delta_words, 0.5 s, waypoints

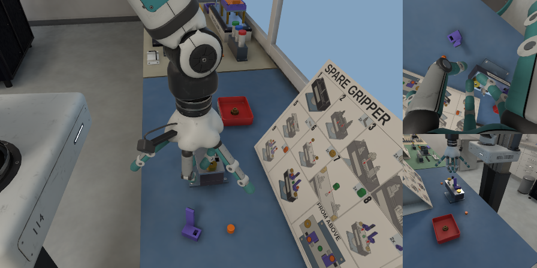R -12 413 387, 0 100 0, 25 0 97, 26, tips 0 -21 147, 113 -36 129, 12 17 146, -13 17 147, -112 -37 130. Camera 548, 0 64 77, 100 0 0

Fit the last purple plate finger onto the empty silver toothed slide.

R left 7 down 45 near 48 cw 7 close 1t500499500i500500500m500500500r499501500l500500500
